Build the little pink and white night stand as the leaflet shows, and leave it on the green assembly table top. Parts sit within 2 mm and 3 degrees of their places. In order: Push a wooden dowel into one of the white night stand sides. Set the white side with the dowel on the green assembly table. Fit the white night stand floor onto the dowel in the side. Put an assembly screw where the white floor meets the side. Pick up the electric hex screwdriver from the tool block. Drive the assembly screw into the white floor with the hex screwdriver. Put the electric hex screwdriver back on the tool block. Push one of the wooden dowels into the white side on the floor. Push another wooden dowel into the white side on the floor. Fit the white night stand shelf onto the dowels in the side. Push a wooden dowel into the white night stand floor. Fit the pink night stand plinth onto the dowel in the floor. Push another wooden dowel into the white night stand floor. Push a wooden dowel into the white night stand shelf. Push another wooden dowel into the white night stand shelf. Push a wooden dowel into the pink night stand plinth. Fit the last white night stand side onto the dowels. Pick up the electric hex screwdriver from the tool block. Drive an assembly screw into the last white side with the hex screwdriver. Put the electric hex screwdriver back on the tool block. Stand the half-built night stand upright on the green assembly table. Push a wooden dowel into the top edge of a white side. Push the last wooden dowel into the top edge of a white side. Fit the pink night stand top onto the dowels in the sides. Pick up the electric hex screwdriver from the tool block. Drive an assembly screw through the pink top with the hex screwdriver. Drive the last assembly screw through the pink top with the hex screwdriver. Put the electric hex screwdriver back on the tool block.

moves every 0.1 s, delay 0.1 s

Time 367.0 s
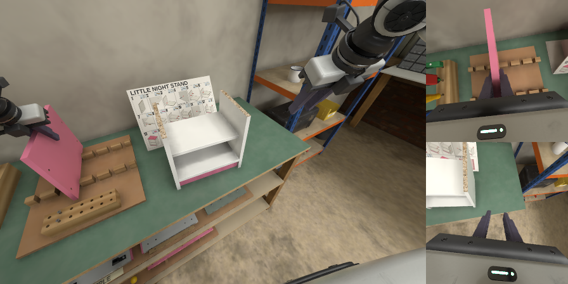C544 R560556352501588548597488520036e622519283 L351589360474586544588502547015e376537255 E485543

L530465500505509511500
L536471499505511513500
L540475499505512514500
L539475500505512514500
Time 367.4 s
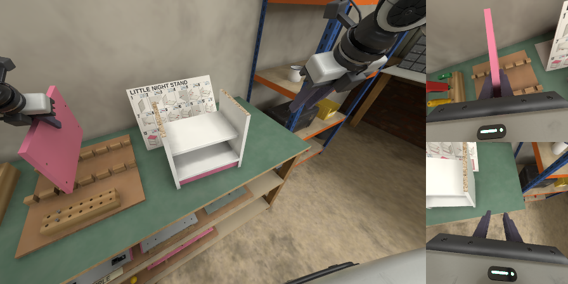C544 R560556352501588548597488520036e621518284 L366576360466576555593517534015e372534250 E485543

L539474500504511514500
L540474499504511514500
L541474500505512514500
L539474499505512514500e502492503
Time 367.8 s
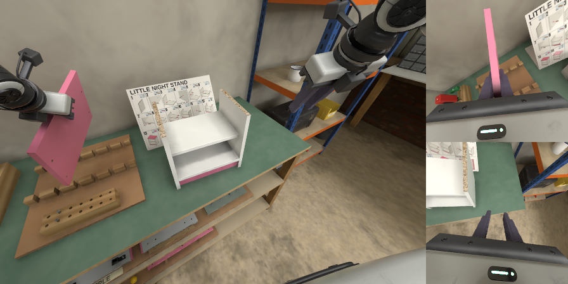C544 R560556352501588548597488520036e621518284 L383566360461564566591535520015e372532250 E485543

L539474499505512514500e503491505
L540475500505512515500e505492508
L542478500505512515500e508494512
L542479500506511515500e508494512
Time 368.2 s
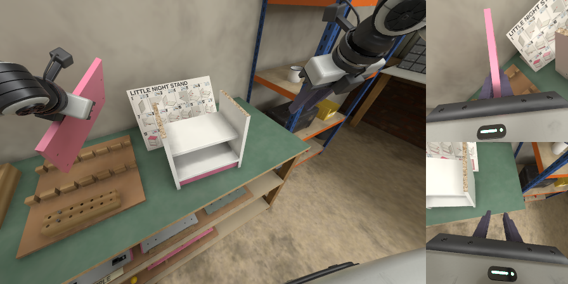C544 R560557352501588548597488520036e622519283 L403555360462548579583556506015e375530253 E485543

L543482501506511514500
L544486501505511514500
L545490502505512515500
L546494502506512516500
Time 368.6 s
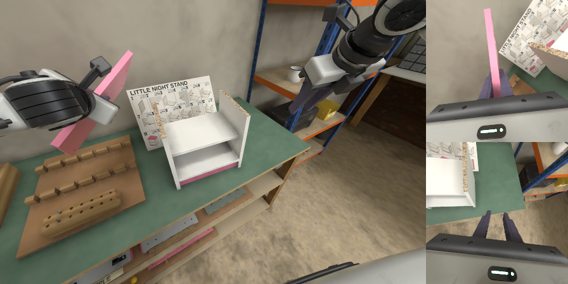C544 R560557352501588548597488520036e621519283 L420551360466536587571570498015e380529260 E485543

L547497503506512515500e518500520
L548500503506511515500e520497521
L549502503506511515500
R499499500500500500540 L549504503506512515500
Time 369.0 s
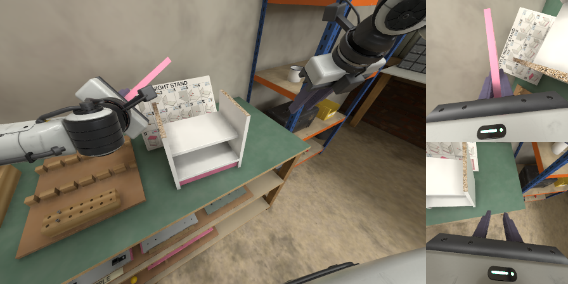C544 R560556352501588548597488520036e621519283 L444552362477521595550586493015e388528270 E485543

R491498503501499501540 L549504504505512515500
R483498507502499501540 L549504503506511515500e527499520
R479498509502498501540 L550504503506511515500
R479498509502498502540 L550504503506512515500
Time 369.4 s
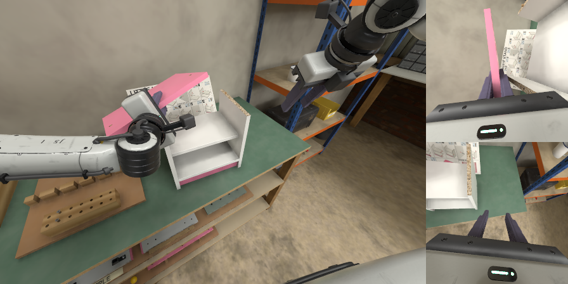C544 R552556355499587550597489522081e618516287 L466555364491510599529595493015e399529278 E485543

R479497508502498502530 L550504502506512515500e527499515
R480497508502498502500 L546504502506510514500e528500514
R488499505 L528502501504506509500e517500508
R496500501 L509500500502502504500
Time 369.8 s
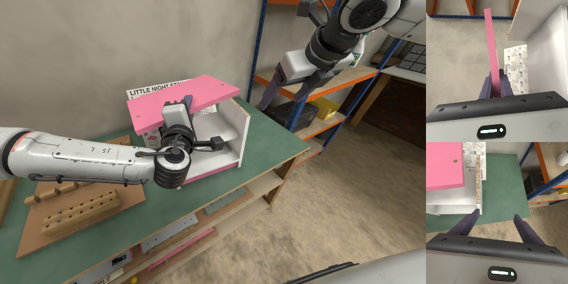C544 R546555358496586552597490523100e614514291 L481558364502505600513599495015e410530283 E485543

hold
hold
hold
hold
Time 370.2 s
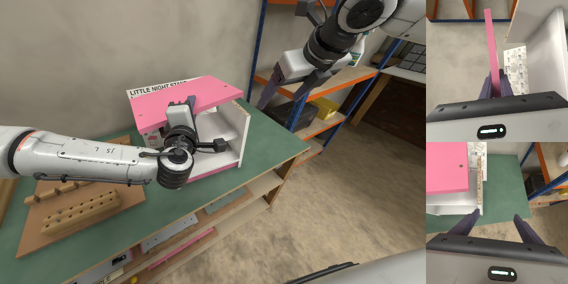C544 R545555358496585552597491523100e614514291 L481557365503505600513599495015e410529284 E485543

hold
R501499498 L499497500
hold
hold
L500497499
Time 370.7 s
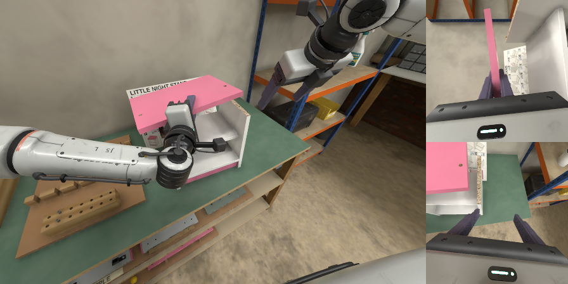C544 R546555358496585552597490523100e615514291 L481557365502505600513599495015e410529283 E485543

R500500500
R495499502 L511500500503503504500
R486498505501499501500 L531505501505507510500
R480498508502499502500 L536511501505508511500e524504509
R480498509502499502500 L522515500503505506500e517506506
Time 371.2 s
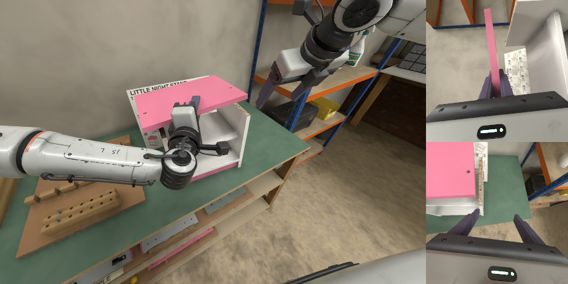C544 R542555360495585553597491524100e612512294 L489559365509502600504600498015e416530286 E485543

R479497509502498501500 L507513500502502503500
R477497508503498501500
R478497508503498502500
R479496509502498502500 L501497499
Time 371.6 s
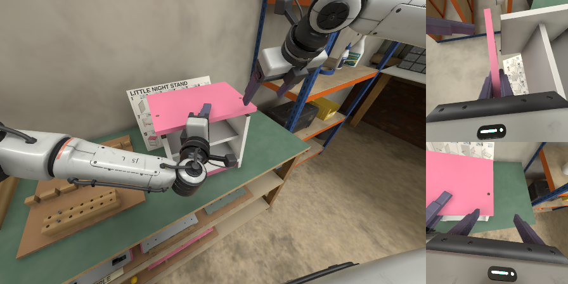C544 R532554364492583555596492526100e606510299 L493565365512502599500600498015e417533286 E485543

R480497509502498502500
R478497508502498502500e487494507
R479497508502498502500
R479497508502498502500
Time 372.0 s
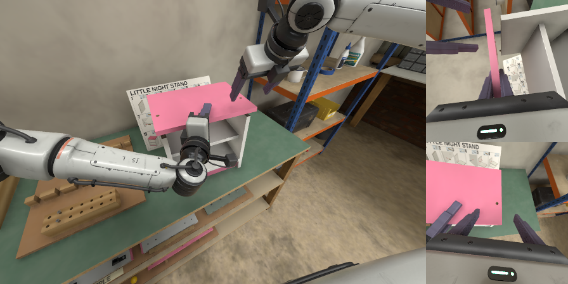C544 R523552368488581557596494529100e600508302 L493564365512502599500600498015e417532286 E485543

R479497509502499502500
R478497509502498502500
R478497508503498501500
R479497508503498501500
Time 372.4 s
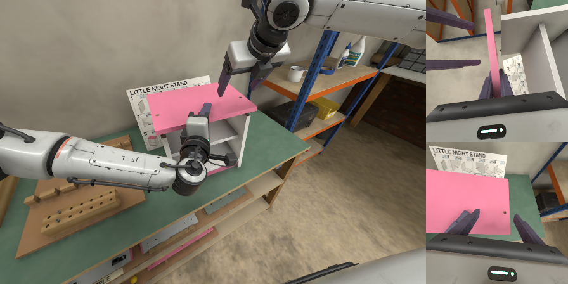C544 R513551372484579559595496531100e593507306 L493564365512502599500600498015e417532286 E485543

R479497508502498502500
R479497509502498502500
R479497509502499502500e485496506
R479497508502499502500
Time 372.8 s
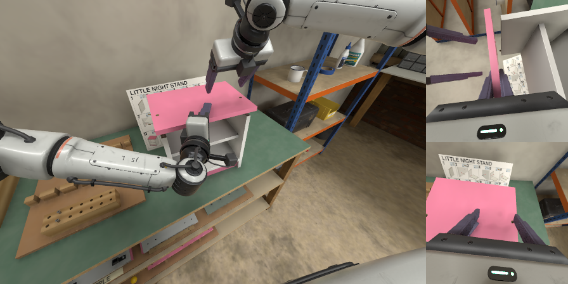C544 R503551376481577561594497533100e586506310 L493564365512502599500600498015e417532286 E485543

R479497508503498502500
R479497509
R479497509502498501500
R478497508502498502500
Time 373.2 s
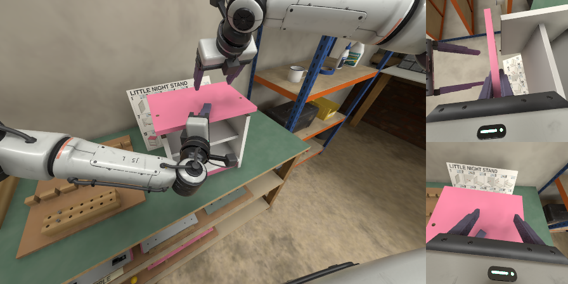C544 R494550380478575562594498535100e579506312 L493564365512502599500600498015e417533286 E485543

R479497508503498502500
R479496508503498502500
R479496508502498502500
R480497508502498502500e484499503
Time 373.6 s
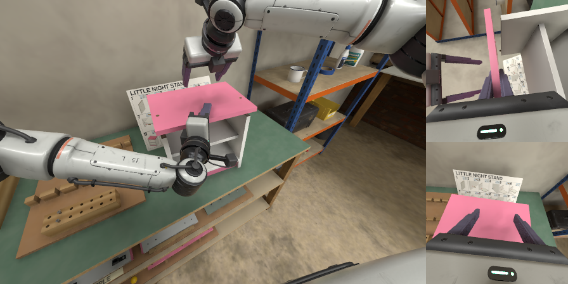C544 R485548384474572564592499538100e572507315 L493564365512502599500600498015e417532286 E485543

R485498506
R492498503
hold
hold
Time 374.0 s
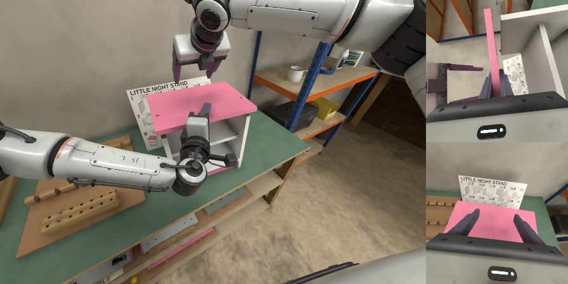C544 R480548386473571565592500539100e568506315 L493564365512502599500600498015e417532286 E485543

hold
R498506504501500500460 L500501500503500501500
R496512508501500500460 L500505500
R496516510500500500460 L500507500503499501500
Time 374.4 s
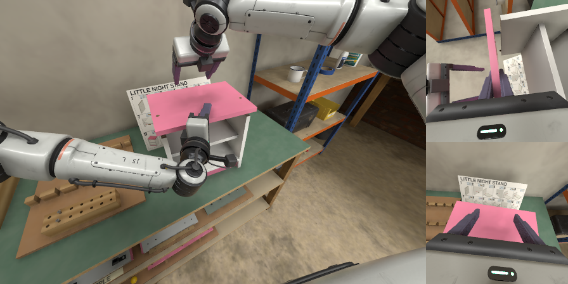C544 R479550388473571565592500539100e567508316 L493566365512500599500600500015e418534287 E485543

R496515510 L499505500
R496514508500500500460 L500505499
R497514506500500500460 L500506499
R498513505501500500460
